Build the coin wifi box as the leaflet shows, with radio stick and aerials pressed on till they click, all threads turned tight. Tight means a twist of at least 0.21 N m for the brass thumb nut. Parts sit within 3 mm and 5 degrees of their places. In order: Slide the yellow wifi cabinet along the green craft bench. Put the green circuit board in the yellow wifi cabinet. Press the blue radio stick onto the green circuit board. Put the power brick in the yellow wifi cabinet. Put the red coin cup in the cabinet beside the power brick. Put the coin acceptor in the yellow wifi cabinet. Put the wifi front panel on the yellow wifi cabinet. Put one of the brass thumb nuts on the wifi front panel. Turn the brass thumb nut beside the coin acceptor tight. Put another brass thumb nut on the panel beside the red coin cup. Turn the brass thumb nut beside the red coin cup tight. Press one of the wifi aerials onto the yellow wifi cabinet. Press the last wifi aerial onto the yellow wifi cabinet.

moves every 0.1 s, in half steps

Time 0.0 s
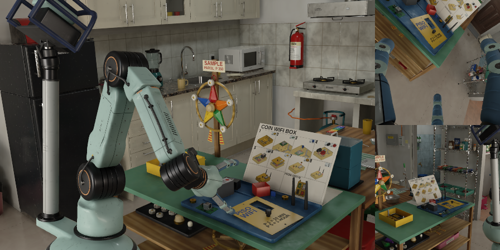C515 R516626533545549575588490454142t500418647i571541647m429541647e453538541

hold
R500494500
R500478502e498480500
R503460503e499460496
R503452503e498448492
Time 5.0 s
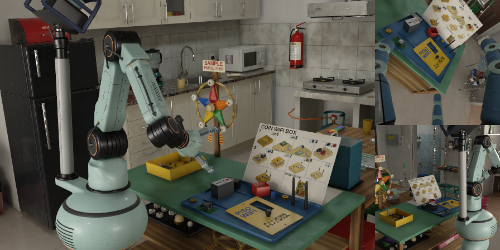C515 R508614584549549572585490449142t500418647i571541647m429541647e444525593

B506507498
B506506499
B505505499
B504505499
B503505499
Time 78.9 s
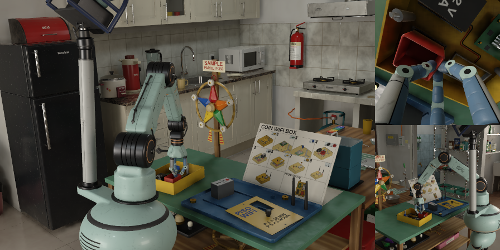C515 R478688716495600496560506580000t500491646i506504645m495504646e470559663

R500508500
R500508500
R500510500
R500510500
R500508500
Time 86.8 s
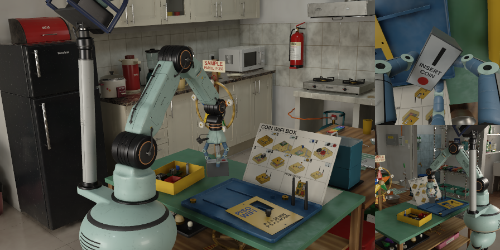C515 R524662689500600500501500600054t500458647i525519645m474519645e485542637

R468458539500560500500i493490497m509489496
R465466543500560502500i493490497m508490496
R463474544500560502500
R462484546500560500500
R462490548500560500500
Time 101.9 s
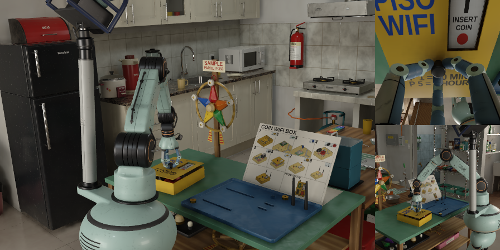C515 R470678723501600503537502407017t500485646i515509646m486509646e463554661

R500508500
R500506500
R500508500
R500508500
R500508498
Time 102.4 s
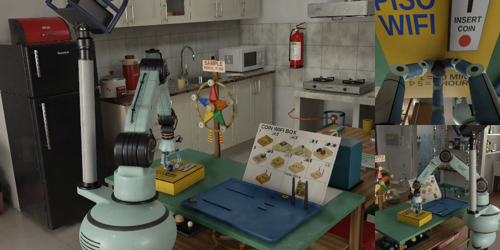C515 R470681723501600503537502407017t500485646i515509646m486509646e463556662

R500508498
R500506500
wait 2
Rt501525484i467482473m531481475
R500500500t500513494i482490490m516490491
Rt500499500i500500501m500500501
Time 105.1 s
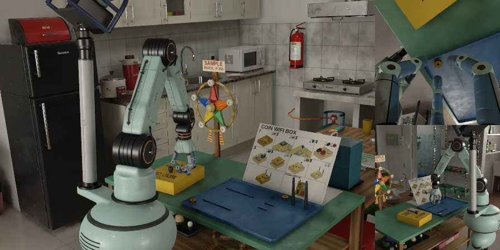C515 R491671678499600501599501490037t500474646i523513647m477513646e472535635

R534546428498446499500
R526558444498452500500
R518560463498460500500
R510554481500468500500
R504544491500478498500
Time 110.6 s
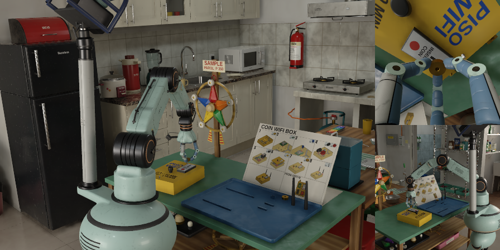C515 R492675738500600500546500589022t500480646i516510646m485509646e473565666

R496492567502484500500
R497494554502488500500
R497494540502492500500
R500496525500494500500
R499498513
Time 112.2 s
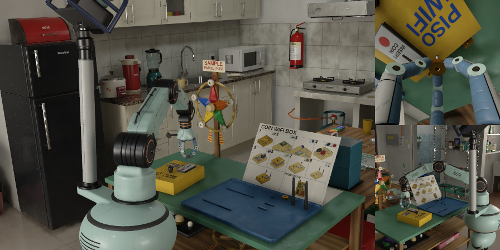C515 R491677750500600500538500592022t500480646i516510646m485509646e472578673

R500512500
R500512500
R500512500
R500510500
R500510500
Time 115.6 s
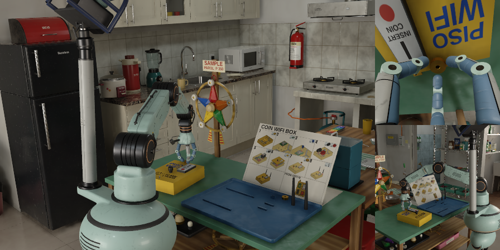C515 R491682750500600500477500597033t500475646i521513647m479513646e473581674

R500500500500396500500
R500500500500398500500
R500500500500400500500
R500500500500400500500
R500500500500398500500
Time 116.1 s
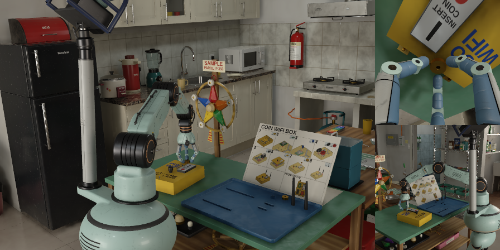C515 R491682750500600500407500537033t500475646i521513647m479513646e473581674

R500500500500398500500
R500500500500400500500
R500500500500398500500
R500500500500398500500
R500500500500398500500
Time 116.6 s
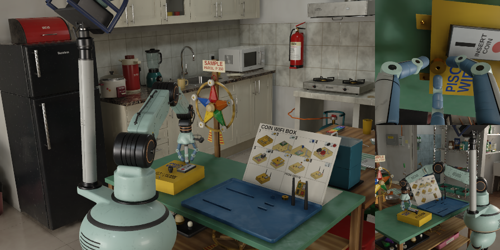C515 R491682750500600500416500446033t500475646i521513647m479513646e473581674

R500500500500398502500
R500502500500410502500
R500502500500448500500
hold
hold
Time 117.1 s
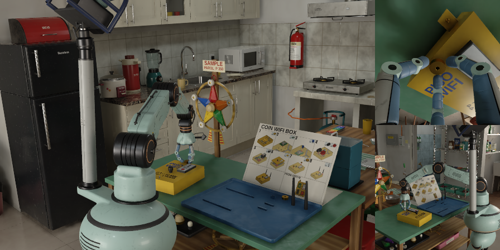C515 R491682750500600500454499411033t500475646i521512646m479513646e473582674

Rt500501500i498499500m501499500
Rt500504500i496497500m503498500
hold
Rt500504500i496497500m504498500
Rt500504500i496498500m504498500
Ri499500500m504497500
Rt500501500i497498499m502498499
R500500500t500505497i491495495m508495495
Rt500509496i486492493m512493493
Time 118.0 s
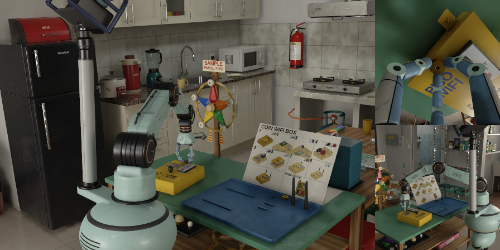C515 R491682750500600500454499411024t500480646i517510647m482510647e473582674

R500500500500532500500t500508496i487493493m511494494
R500498500500578500500i488493494m511494495
R500498500500604500500
R500500500500608498500t500509496i486493493m512492494
R500500500500610498500t500510496i484492492m513491493
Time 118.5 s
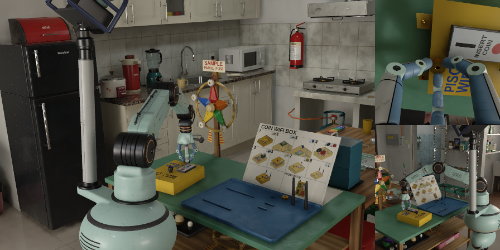C515 R491682750500600500408500460022t500481646i517509646m483510646e473581674

R500498500500612500500t500511495i483492491m514490492
R500498500500612500500
R500500502498612500500
R500500502498612500500
R502500500500610498500
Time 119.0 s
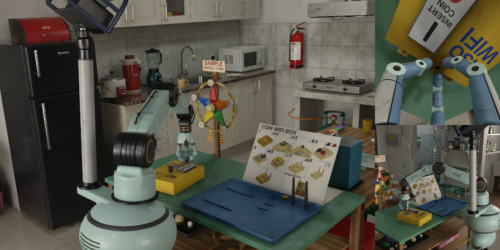C515 R491682750500600499419500559021t500482646i516509646m484510646e473582674

R502498500500610498500
R502498500500612500500
R502500500500612500500m513492493
R502506500498610500500t500504498i489494494m509495495
R502506500498612500500i489493494m510495495
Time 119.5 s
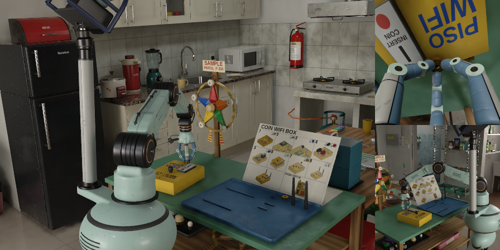C515 R491681750499600499509501600014t500486644i513508645m486507644e473582674

R501506498498612500500t500505497i488493493m512495494
R501506498498610499500t500506497i487493493
R501504498498610499500
R500504498500612500500
R500504498500610500500
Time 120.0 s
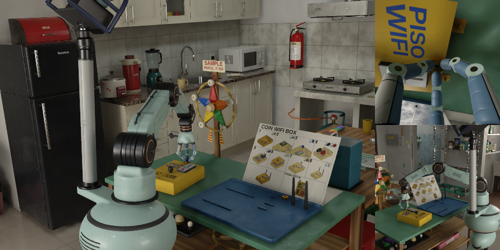C515 R491681750499600500591501542014t500486644i513507645m486506644e473582674

R500504498498612500500
R500504498498612500500
R500504498498610499500
R498504500498612499500
R498504500500612500500
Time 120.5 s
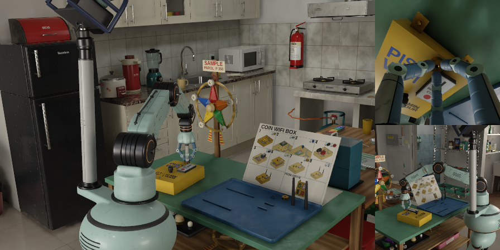C515 R491681750499600499582500443014t500486644i513507645m486506644e473582674

R498504500500610500500
R500504500500612500500
R500504500500610500500
R500504502500578500500
R500504502498534500500
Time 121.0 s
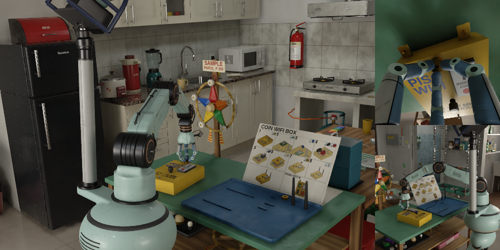C515 R491681750499600500503500400014t500486644i513508645m486507644e473581674

Rm512495494
hold
R500500500500500500500
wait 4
Rt500505498i490494494m511496495
Rt500499500i497498497m504500498
Rt500492502i506503501m496504501
Rt500489503i509505502m493506502
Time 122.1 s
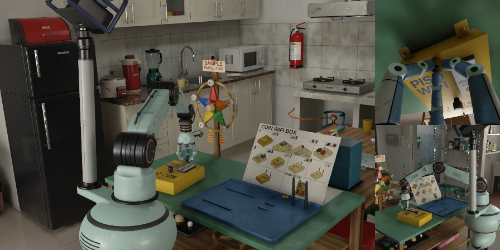C515 R491681750499600500499500400015t500485644i513508644m486507644e473581674

Rt500488503i510506502m492506502
Rt500494501i506503501
Rt500499500
Rt500501500
R500502500500474500500
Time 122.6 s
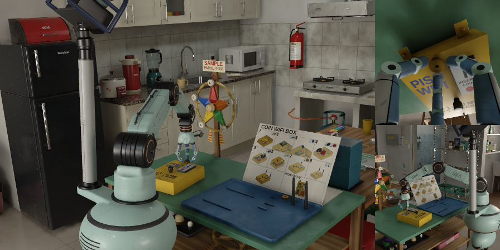C515 R491681750499600500499500400035t500475646i522512646m478513646e473581674

R500502502502430500500
R500502502502400500500m501500500
R500502500502390500500
R500502500502390500500
R500500500500390502500
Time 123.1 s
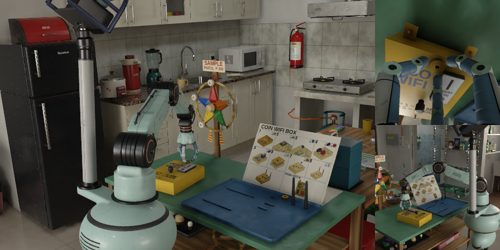C515 R491682750499600501575501433034t500475646i522512646m479513646e473581674

R500498500500388502500
R500500500502390500500
R500500500502390500500
R500500500500390502500
R500500500500388502500
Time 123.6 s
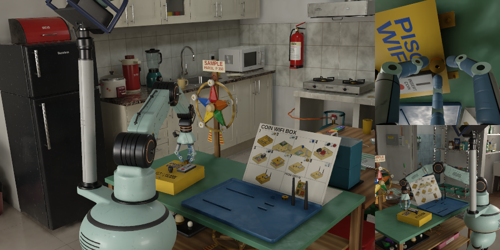C515 R491681750498600500595502531034t500475646i522512646m479513646e473581674

R500500500502390500500
R500500500502388500500
R500500500500388500500
R500502500500390502500
R500500500502390501500
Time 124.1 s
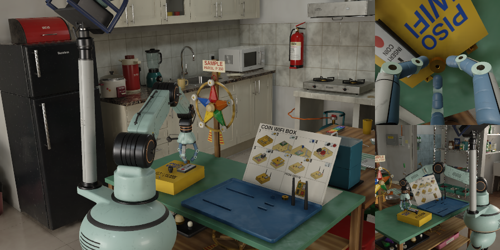C515 R491682750498600499522501598034t500475646i522512646m479513646e473582674

R500500500502390500500
R500500500502388500500
R500500500500390500500
R500500500500390500500
R500500500502390500500
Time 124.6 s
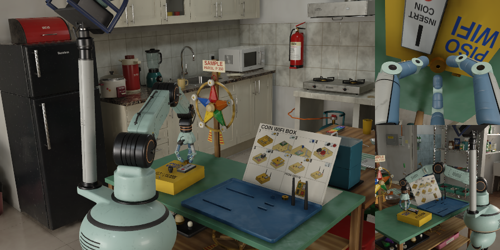C515 R491682750499600499427500569034t500475646i522512646m479513646e473582674

R500500500502390500500
R500500500500390500500
R500500500500388500500
R500500500502388501500
R500500500502390501500
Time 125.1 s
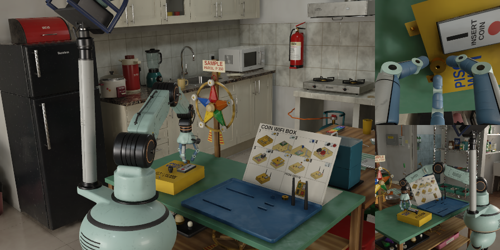C515 R491682750499600499404499472034t500475646i522512646m479513646e473582674

R500500500502390500500
R500500500502390500500
R500500500500414500500
R500500500500460500500
R500500500500490500500
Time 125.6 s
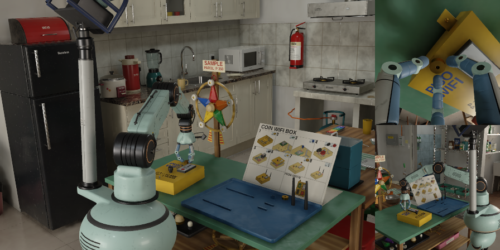C515 R491682750499600500453499412034t500475646i522512646m479513646e473581674

hold
R500500500500500500500
hold
Rt500505500i496498500m504497500
hold
Rt500505500i496498500
Rt500505500i496498500m504498500
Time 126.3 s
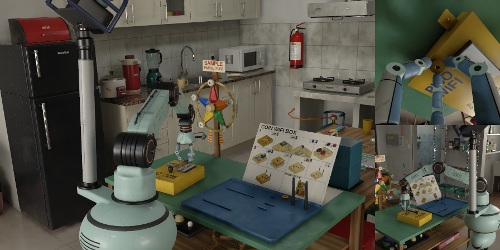C515 R491682750499600500454499411025t500480647i518510646m482510647e473581674

Rt500505500i496498500m504498500
Rt500499500i496498500m499500500
Rt500502499i498499499m503498499
Rt500507497i493496496m508495496
R500502500500524500500
R500502500500568500500
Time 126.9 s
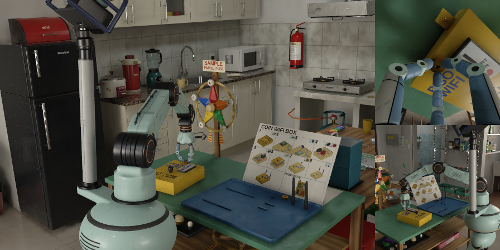C515 R491681750499600500442499418018t500484646i515508645m485509646e473581674

R500502500500600500500t500505498i495498498
R500504500498612499500i495498499m505496498
R500506500498612499500t500503499i494497498m506496498
R500506500498612500500t500503499i493497497m507495497
R502506500500612500500t500504498i491496496m508495496
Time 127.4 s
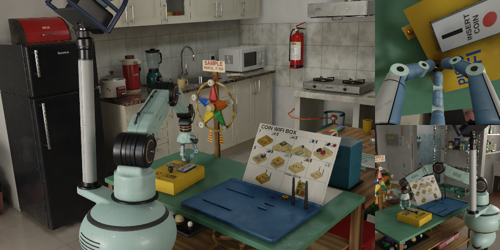C515 R491681750499600500400499507014t500487645i515507645m487509645e473581674

R502506500500612498500t500505497i490496495m509494495
R500506500498612499500t500506497i489495494m510493494
R502506500498612500500i488495494m511493494
R502506500498612500500t500508496i487494493m512492493
R502506500498610500500i486494493m513492493
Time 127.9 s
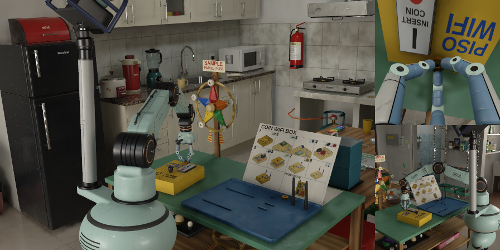C515 R491681750499600499455500589014t500487645i515506645m487508645e473581674

R502506500500612498500t500509496i486494492m513492492
R502506500500612498500
R502506500498614500500
R502506500498614500500
R502506500498612500500
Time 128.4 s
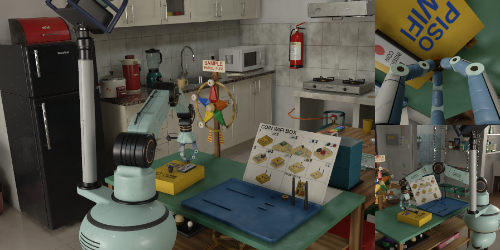C515 R491681750499600499554501584014t500487645i514506645m487508645e473582674

R502506500500612498500
R502506500500614498500
R500506500500610500500
R502506500500610500500
R502506500498612499500
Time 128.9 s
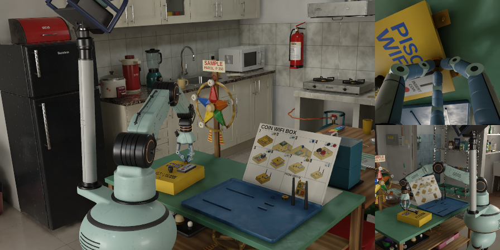C515 R491681750499600500600501497014t500487645i514506645m486508645e473581674

R500506500498612499500
R500506500500612498500
R502506500500614500500
R502506500498612500500
R500506500498612499500
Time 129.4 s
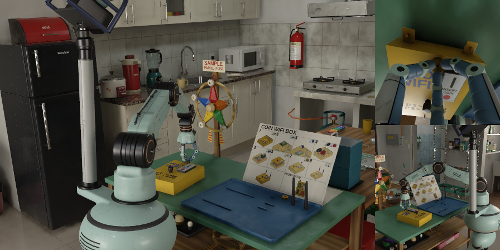C515 R491681750499600500548500413014t500487645i514507645m486508645e473581674

R500506500498610499500
R500506500500588498500
R500506500500544500500
hold
hold
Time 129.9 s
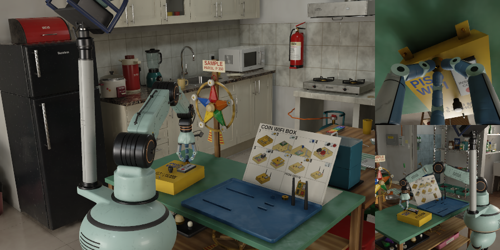C515 R491681750499600500500500400014t500487645i514507645m486508645e473581674

R500500500
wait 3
Ri487493493
Rt500505497i491495495m511494494
Rt500496500i499500499m502499498
Rt500489502i507504502m494504501
Rt500488502i509506502m492505501
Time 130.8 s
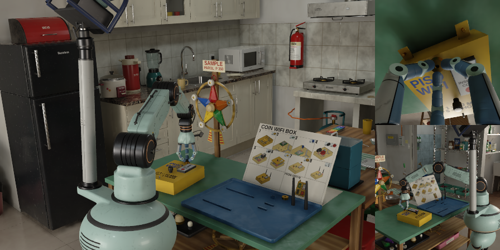C515 R491681750499600500500500400017t500484645i514508645m485508645e473581674

Rt500490502m492505502
Rt500496501m496503501
Rt500499500i501501500m499501500
R500502500500498500500
R500504500500464500500
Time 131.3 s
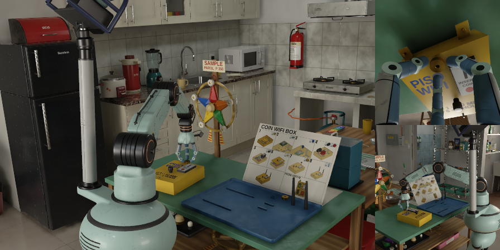C515 R491681750499600500501500400034t500475647i522513647m478513646e473581674

R500504500500420498500
R500504500501394498500
R500502500502390500500
R500500500500388500500
R500500498500390500500
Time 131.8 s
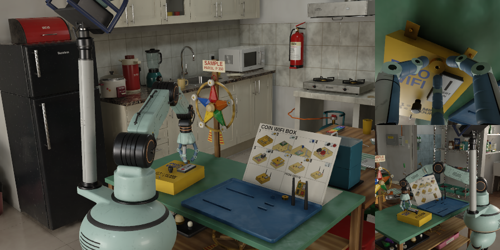C515 R491682750500600500579500438034t500475647i522513647m479513646e473581674

R500500500502388500500
R500500500502392500500
R500500500500392500500
R500500500500390500500
R500500500502388500500
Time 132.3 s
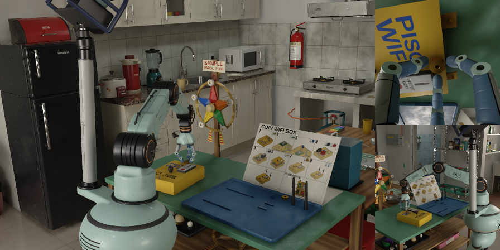C515 R491682750500600501593500536034t500475647i522513647m479512646e473581674

R500500500502388500500
R500500500500390500500
R500500500500388500500
R500500500502390500500
R500500500502388500500
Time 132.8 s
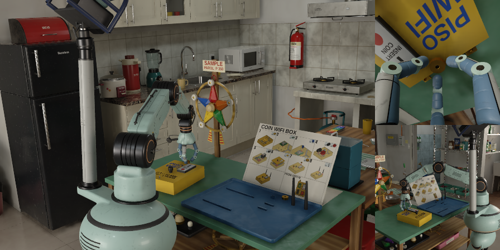C515 R491682750499600501516499599034t500475647i522513647m479512646e473580674

R500500500500390500500
R502502500500390500500
R504502499502390500500
R502500500502390500500
R500500500500388500500
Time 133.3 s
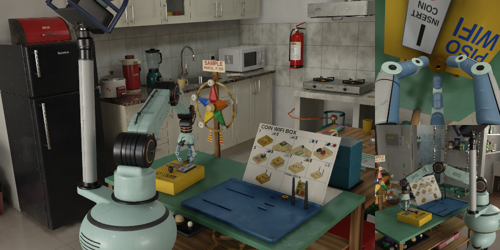C515 R491682750498600501424498565034t500475646i522513647m479512646e473581674

R498500500500390500500
R498502500502390500500
R500500500502388500500
R500500500502390500500
R500500500502388500500
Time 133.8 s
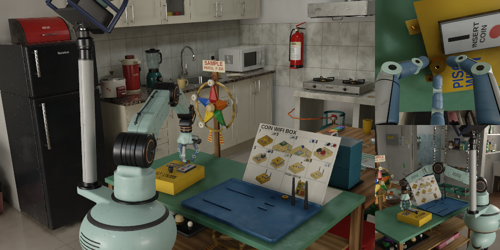C515 R491682750498600500405498468034t500475646i522513647m479512646e473582674

R500500500502388500500
R500500500502392500500i501499500
R500502500502426500500
R500500500500470500500
hold
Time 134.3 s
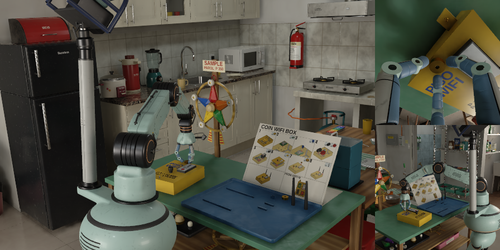C515 R491682750499600499453499412034t500475646i521512646m479512646e473582674

hold
Rt500503500i497498500m502499500
Rt500505500i496498500m503498500
Ri496498500
Rt500505500i496498500m503498500
Rt500505500i496498500m503498500
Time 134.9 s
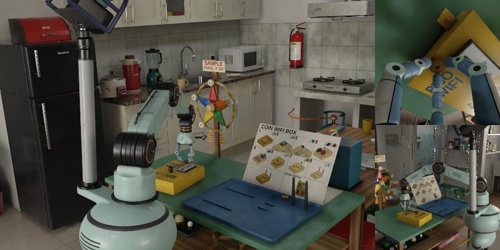C515 R491682750499600499453499412025t500480647i518510647m482511646e473582674

Rt500499500i496498500m503498500
Rt500499500i500500499m501499501
Rt500505498i494496497m505497498
Rt500511495i488493493m511494494
Rt500511496i488493494m511494494
R500502500500504500500t500505498i494497498m505497498
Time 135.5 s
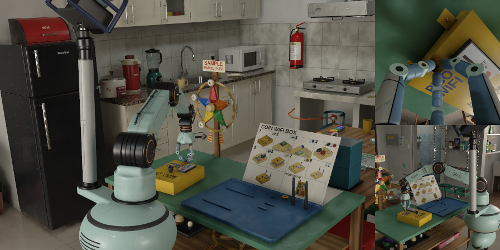C515 R491681750499600500452499412014t500487644i513507645m486508645e473582674

R500504500500538498500t500501500i495498498m504498498
R500506500500580498500t500502500i494497498m505497498
R500506500498604500500t500503499i493496497m506497497
R500506500498610500500i492496496m507496496
R500506502498612499500t500504498i491495495m508495496
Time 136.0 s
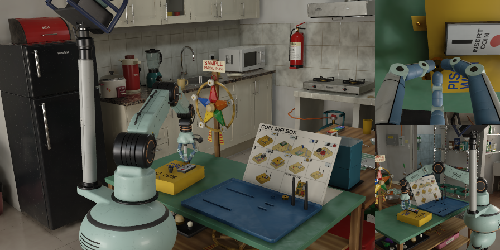C515 R491681750499600499404499473014t500487644i513507645m486508645e473581674

R500506502498614499500t500505497i490494494m509495495
R500506500498612500500t500506497i489494493m510494494
R502506500498610500500t500507497i488493493m511494494
R502504500498612499500t500508496i487493492m512493493
R502504500498614499500
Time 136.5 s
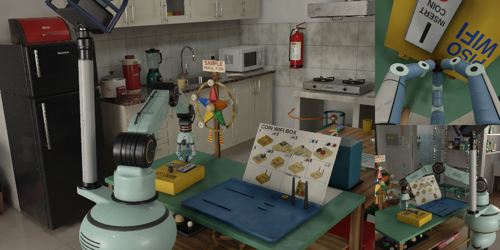C515 R491681750499600499428500570014t500487644i513507645m486508645e473582674

R502504500498612499500
R502504500500610500500
R502504500500610500500
R502504500498612500500
R502504500498612499500
